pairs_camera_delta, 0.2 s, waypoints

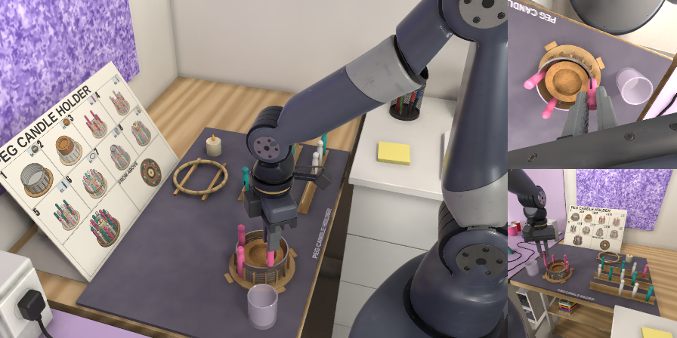R 31 126 891, 0 80 60, 31 57 -76, 13. Base. Camera 1567, -1 -80 -60

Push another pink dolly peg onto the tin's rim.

position x=+3 y=+9 z=+6 grip=-3 | base forward=+0 left=+0 turn_left=+0.0
